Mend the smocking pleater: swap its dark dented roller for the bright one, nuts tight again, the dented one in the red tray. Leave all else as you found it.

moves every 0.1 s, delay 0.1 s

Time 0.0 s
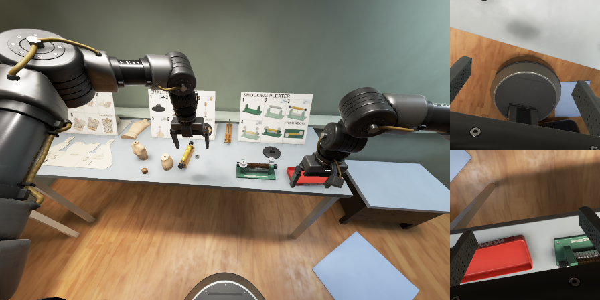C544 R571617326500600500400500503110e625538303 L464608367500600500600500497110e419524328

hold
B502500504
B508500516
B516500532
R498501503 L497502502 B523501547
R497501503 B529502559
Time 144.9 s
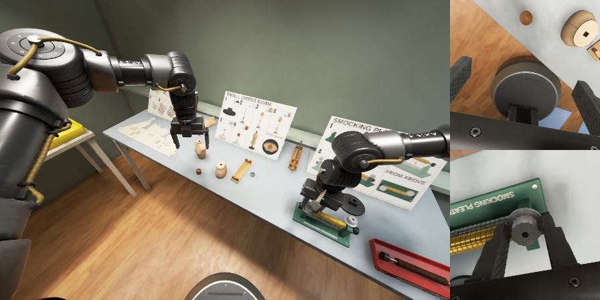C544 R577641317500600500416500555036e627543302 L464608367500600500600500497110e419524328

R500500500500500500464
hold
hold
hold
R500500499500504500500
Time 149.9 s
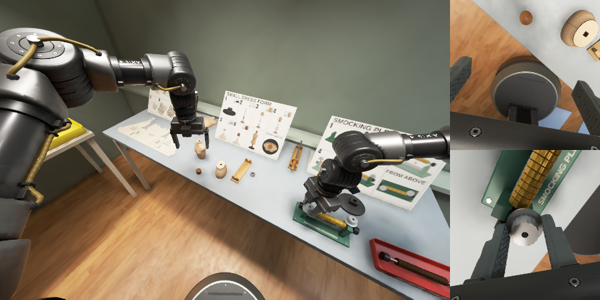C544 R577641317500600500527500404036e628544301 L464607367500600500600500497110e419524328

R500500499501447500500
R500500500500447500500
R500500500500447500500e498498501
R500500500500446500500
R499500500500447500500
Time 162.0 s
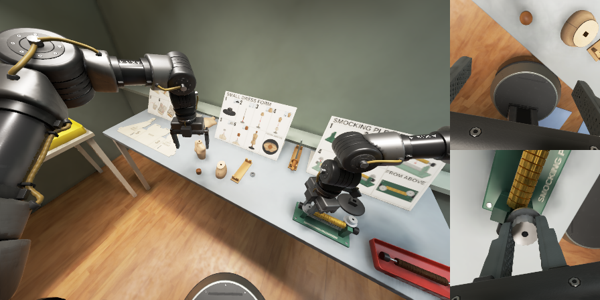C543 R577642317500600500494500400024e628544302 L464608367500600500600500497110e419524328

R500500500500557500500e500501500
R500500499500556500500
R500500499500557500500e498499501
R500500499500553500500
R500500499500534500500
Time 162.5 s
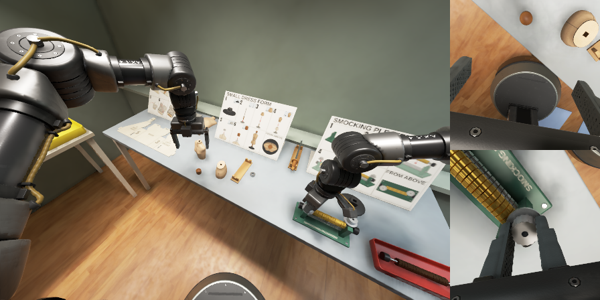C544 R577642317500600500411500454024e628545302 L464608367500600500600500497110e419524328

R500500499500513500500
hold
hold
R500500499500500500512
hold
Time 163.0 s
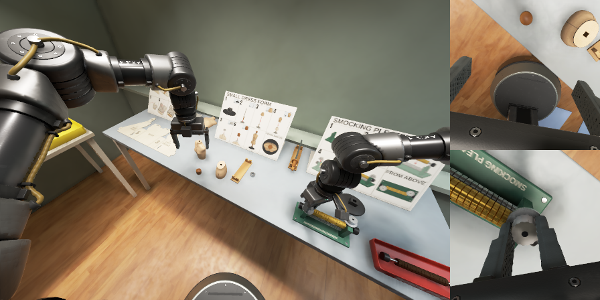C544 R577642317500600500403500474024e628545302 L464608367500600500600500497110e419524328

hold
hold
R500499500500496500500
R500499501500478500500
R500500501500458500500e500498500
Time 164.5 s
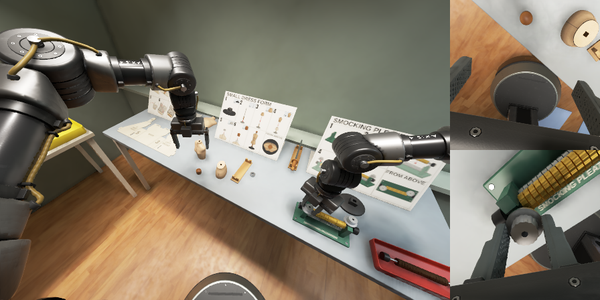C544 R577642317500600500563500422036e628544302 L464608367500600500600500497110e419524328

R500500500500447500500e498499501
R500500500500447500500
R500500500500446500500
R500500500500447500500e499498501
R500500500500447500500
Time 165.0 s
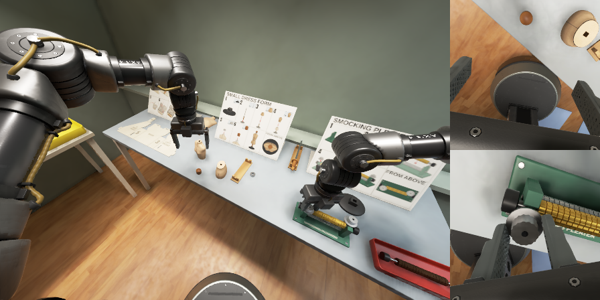C544 R577642317500600499600500509036e628544302 L464607367500600500600500497110e419524328

R500499500500447500500
R500500500500447500500e500498500
R500500500500450500500
R500500500500469500500
R499499500500489501500
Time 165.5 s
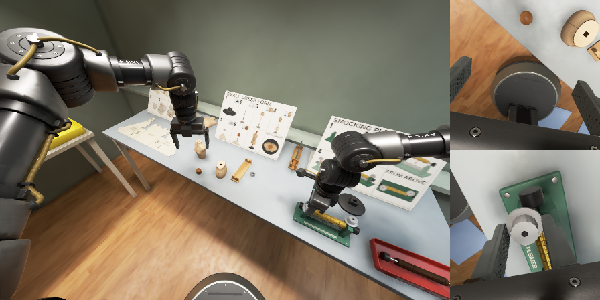C544 R577642317500600500553500585036e627543302 L464607367500600500600500497110e419524328

hold
R500500500500500500464
hold
hold
hold
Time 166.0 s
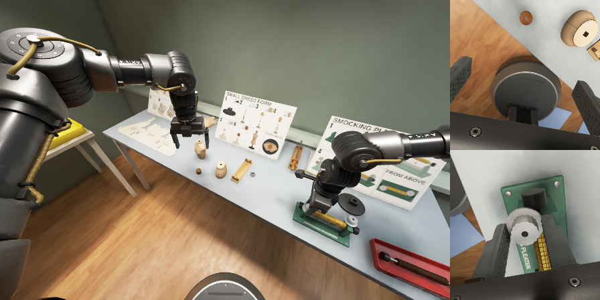C544 R577642317500600499549500587028e628543302 L464607367500600500600500497110e419524328

hold
hold
R500500500500504500500
R500500500500521500500
R500500500500540500500e500499500
R500500500500549500500
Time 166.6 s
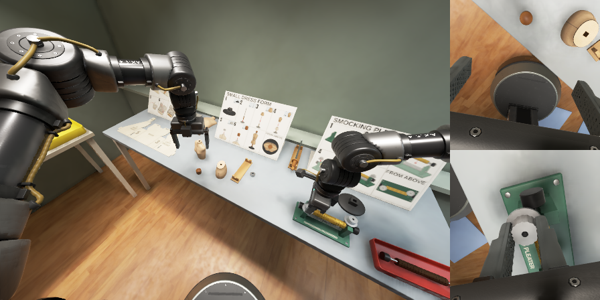C544 R577642317500600499566501575024e628544302 L464607367500600500600500497110e419524328

R500500500500552500500
R500500500500552500500
R500500500500552500500e499499500
R500500500500551500500
R500500500500551500500
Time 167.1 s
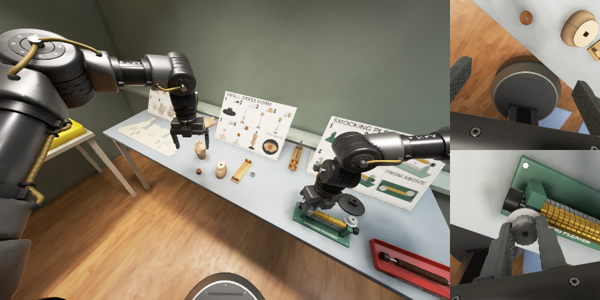C543 R577642317499600500600501499024e628544302 L464608367500600500600500497110e419524328

R500500500500551500500
R500500500500551500500e498500501
R500500500500552500500
R500500500500552500500
R500500500500551500500e498500501
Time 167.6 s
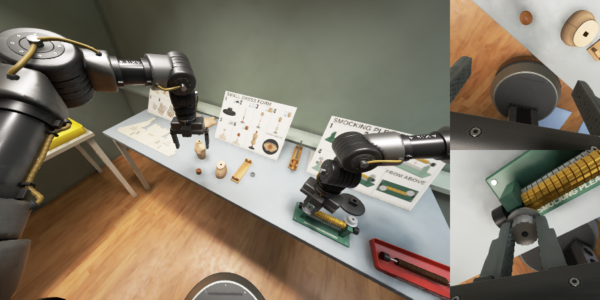C543 R577642317499600500558501418024e628545302 L464607367500600500600500497110e419524328

R500500500500552500500
R500500500500552500500
R500500500500552500500
R500500500500552500500e499498501
R500500500500552500500
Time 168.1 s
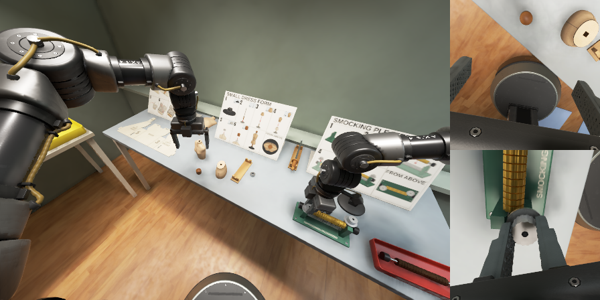C544 R577642317500600501468500405024e628545302 L464607367500600500600500497110e419524328

R500500500500552500500
R500500499500549500500
R501500499500533500500
hold
R500500500500503500500
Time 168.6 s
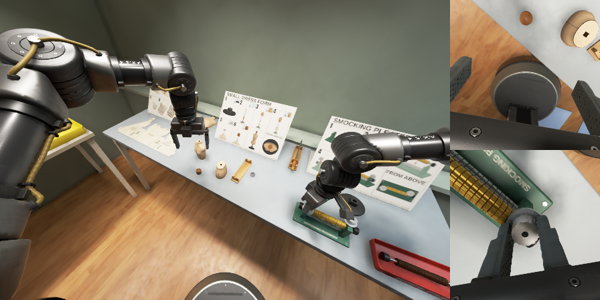C544 R577642317500600500408500461026e628546302 L464608367500600500600500497110e419524328

hold
R500500500500501500518
hold
hold
hold
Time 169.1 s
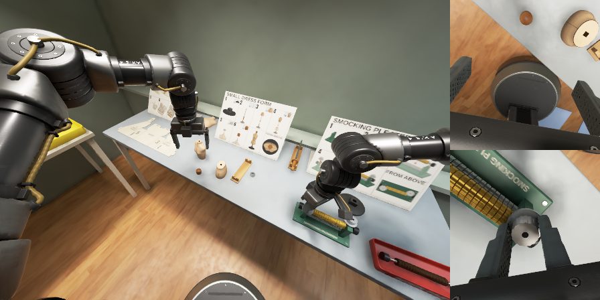C544 R577642317500600500408500462043e628546302 L464608367500600500600500497110e419524328

R500498500
R500488500
R500476500500500500536e499480496
R499467500
R499462500
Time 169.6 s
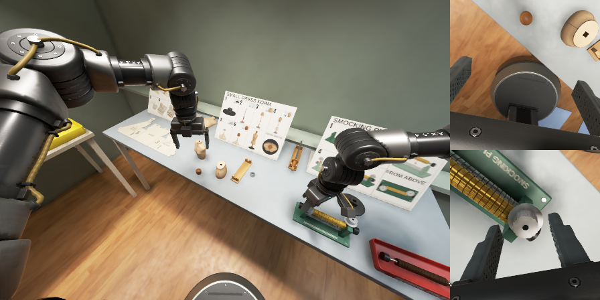C544 R577637317500600500407500462058e629542300 L464608367500600500600500497110e419524328

R500463499
R501466500
R500472500e498475492
R500479500e496474493
R499487500e498483495
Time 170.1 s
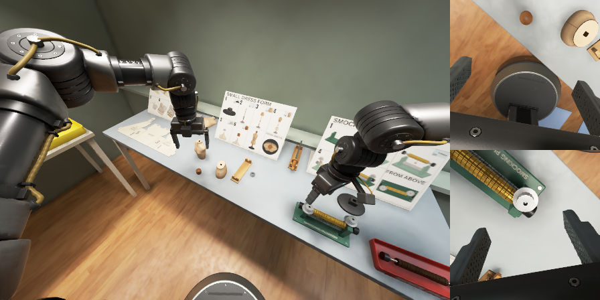C544 R577619317500600500407500462080e629529296 L464608367500600500600500497110e419524328

hold
hold
hold
hold
hold
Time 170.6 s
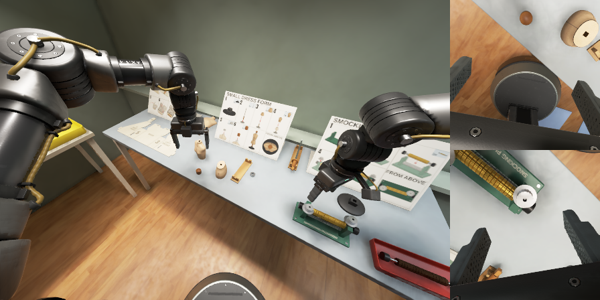C544 R576616317500600500407500462080e628525294 L464607367500600500600500497110e419524328

hold
hold
hold
hold
hold
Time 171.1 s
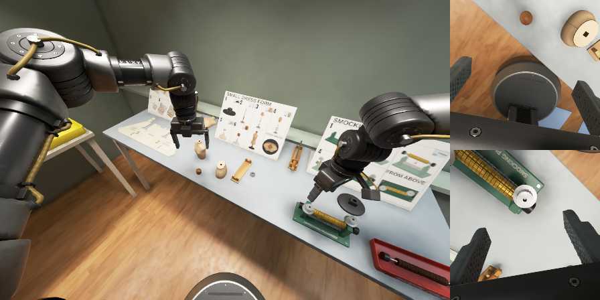C544 R576616317500600500407500462080e629525294 L464608367500600500600500497110e419524328

hold
hold
hold
hold
hold
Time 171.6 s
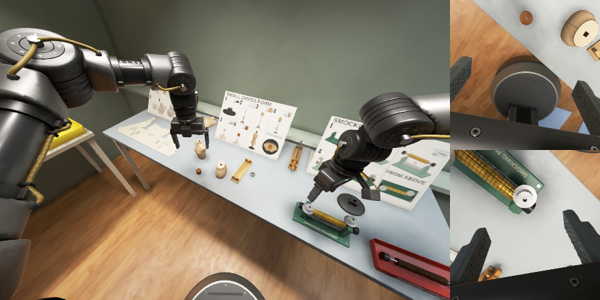C544 R577616317500600500407500462080e629525294 L464608367500600500600500497110e419524328

done
